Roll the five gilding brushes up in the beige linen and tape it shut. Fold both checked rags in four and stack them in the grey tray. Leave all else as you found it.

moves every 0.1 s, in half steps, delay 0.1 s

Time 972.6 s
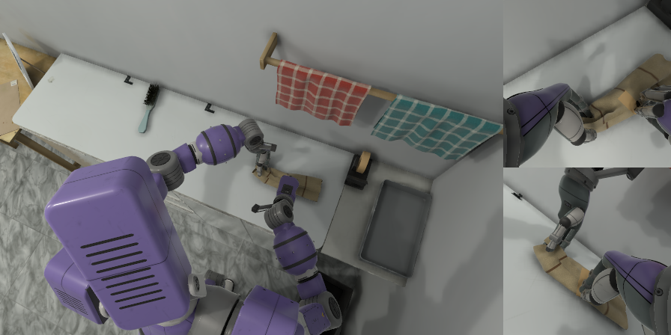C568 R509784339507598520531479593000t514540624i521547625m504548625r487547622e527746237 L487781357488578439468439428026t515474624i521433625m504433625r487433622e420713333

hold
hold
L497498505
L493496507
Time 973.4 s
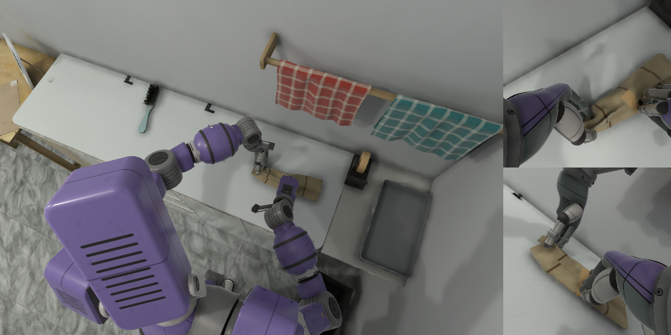C568 R509784339507598520531479593000t514540624i521547625m504548625r487547622e527746237 L485780358488578439468439428026t515474624i521433625m504433625r487433622e418712334

L502498500
R500496502 L503492506
R500488500 L502484510
R500474500 L498472511
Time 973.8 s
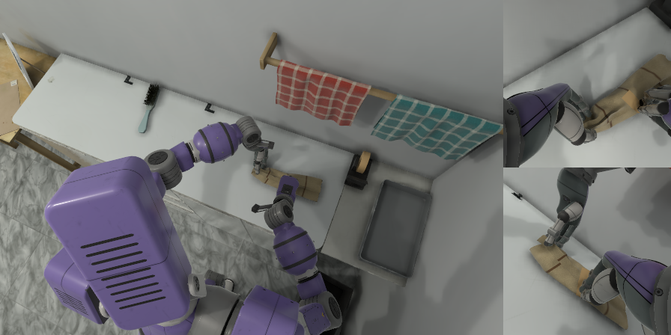C568 R509784339507598519531479593000t514540624i522547625m504548625r487547622e527746237 L485779359488578439468439428026t515474624i521433625m504433625r487433622e419711334

R502464498 L492464510502500500500
R505464495500502502500 L485464505511500496500
R512470490499504504500 L476472500521500490500
R520470484499506506500t502505499i499500500m500501500r500504500 L465478496523500490500
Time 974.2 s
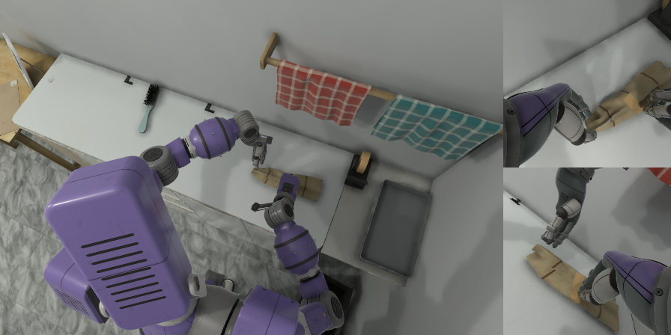C568 R510777339506598520532480593000t514540624i522547625m504548625r487547622e529745237 L483772361490582444466444424026t515474624i521433625m504433625r487433622e409710337

R525472481499506504500 L460480493521500490500
R529474479499504504500t502503499i499500500m500501500 L460482493519500491500
R531476478501504504500t502503499 L459484495519500491500
R533478478501504504500i500498499 L459486495519500493500e434490495
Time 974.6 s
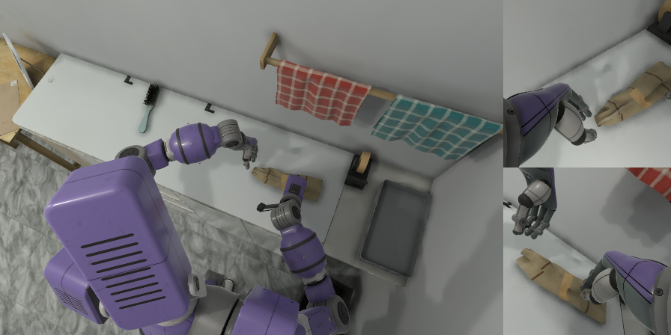C568 R515770334503598519536481591000t514541624i521550625m504549625r487551622e534742233 L475768360497591458463460416026t515474624i521433625m504433625r487433622e393709336

R533480478499504504500 L461486495517500493500
R537482477499504504500i500499499 L463486496519500491500
R537484477501502504500e532476474 L467490496521500490500
R539486477501500504500t501503499 L467490498523500490500
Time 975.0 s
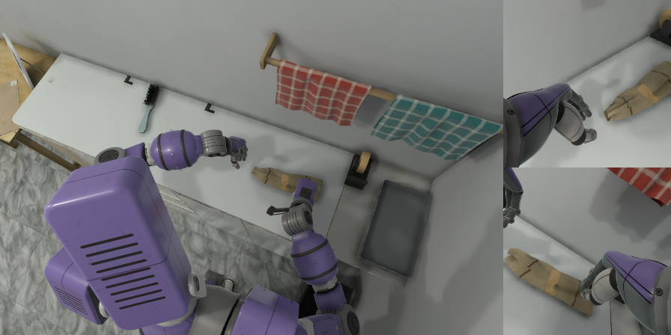C568 R523766329500598519539483590000t514541624i521550625m504549625r487551622e540738227 L466765360503596473461476411026t515474624i521433625m504433625r487433622e379708334

R536488475501500504500 L469490497523500490500
R539488477501500504500 L473492497521500490500
R539490479 L475494496519500491500
R539492477503500504500 L475494498519500491500
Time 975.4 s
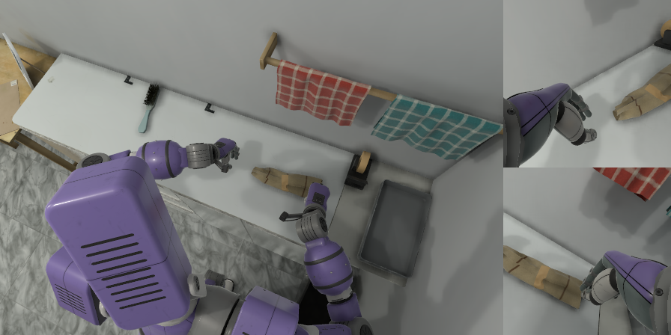C568 R531763324498598520540483590000t514542624i521551625m504550625r487551622e546732220 L460763360510599489460494409026t515474624i521433625m504433625r487433622e369708330

R539492477 L477494498519500493500
R541494479500500502500 L477496498519500493500
R539496479500500502500 L479498498517500491500
R531496482500500502500 L484498499513500494500
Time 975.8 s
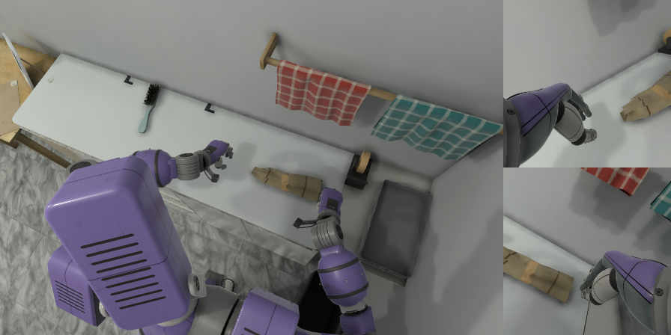C568 R540762320496598521540483590000t514542624i521551625m504550625r487551622e551725213 L455761360517599504460510409026t515474624i521433625m504433625r487433622e361708325

R522498488500498502500 L490498500510500496500
R511500496 L494500501506500497500
R506502497
hold
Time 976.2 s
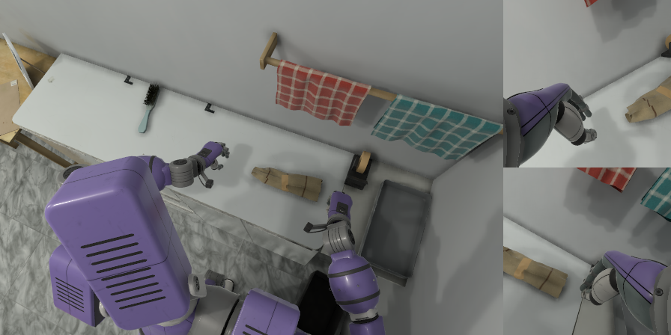C568 R544761317494598521539483590000t514542624i521551625m504550625r487551622e552723211 L453761360520598510460517410026t515474624i521433625m504433625r487433622e359708323

hold
R497494505506502497500t501501500i500499500 L502496500506500499500t500503500i500497500m500497500r500496500
R495488509513502494500t501495500i501506501m500507501r500507500 L502488502513500496500t500508500i500491500m500492500r500491500
R492480514521500490500t501482501i501515502m500515501r500514501 L503482504521500492500t500511500i500489500m500490500r500489500
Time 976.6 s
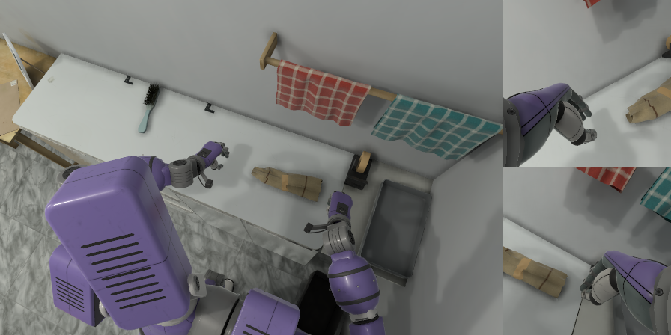C568 R544761318495597523540481590000t514541624i521551625m504550625r487551622e552723211 L454761360520597512460519410027t515474624i521433625m504432625r487432622e359708323

R491476516526500487500t501475501i500524501m500525501r500525500 L505476505527500489500
R491474518528502487500t500479500i499518499m500518499r501519499 L507474505531500489500e494508491
R491474520528502487500i499514498m500514499r501512499 L507474507531498489500
R491474520528502485500t500496500r500505499e464532492 L507474507531498489500
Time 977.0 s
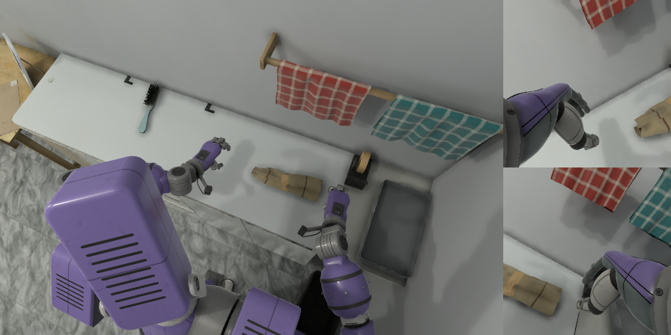C568 R542755322504591542537459583041t514517624i521573626m504573625r488575622e545730207 L455755362528590532463541417048t515484624i521422625m504422625r487422622e357711320

R493474517528502485500i500504500 L509474507529500489500
R493472517530500485500 L509474507529500489500
R495474517530500485500 L509476507529498489500
R497472519528502487500 L512472508530498487500
